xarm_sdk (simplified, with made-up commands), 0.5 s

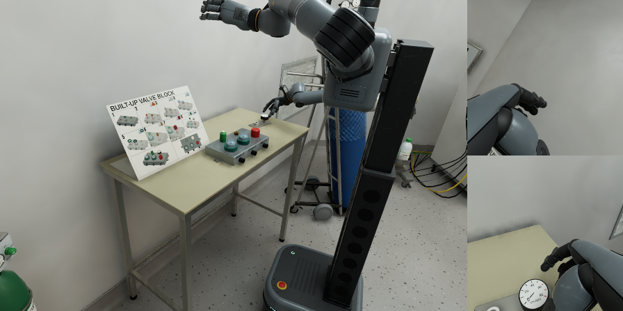R 461 -437 911, 45 38 -81, 54 -84 -9, 45, tips 16 4 123, 27 88 125, 6 43 75, -13 41 66. L 494 165 1439, 74 -64 -21, -67 -67 -33, 96, tips 17 13 122, 29 -106 123, 6 -107 125, -18 -107 121. Base. Camera 30 1163 1493, 32 -82 -47, -92 -39 5
right.set_servo_cartesian([460.6, -436.8, 910.8, -173.8, -35.4, 29.3])
right.set_gripper_position(403)
right.move_thumb(16.5, 3.7, 123.3)
right.move_index(27.3, 88.0, 124.9)
right.move_middle(5.6, 43.4, 75.1)
right.move_ring(-13.1, 40.5, 66.2)
left.set_servo_cartesian([493.8, 165.1, 1438.9, -123.2, -67.1, -99.6])
left.set_gripper_position(850)
left.move_thumb(16.9, 12.6, 122.0)
left.move_index(29.1, -106.0, 123.5)
left.move_middle(5.6, -106.9, 124.6)
left.move_ring(-18.0, -107.0, 121.0)
base.move(0.0, 0.0, 0.0)

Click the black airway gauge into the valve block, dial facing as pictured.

right.set_servo_cartesian([462.5, -435.7, 904.0, -173.9, -35.3, 29.3])
right.set_gripper_position(396)
right.move_thumb(17.1, 5.3, 123.4)
right.move_index(27.5, 86.6, 124.9)
right.move_middle(5.6, 43.5, 74.4)
right.move_ring(-13.3, 40.4, 65.6)
left.set_servo_cartesian([493.9, 165.8, 1438.8, -123.2, -67.2, -99.7])
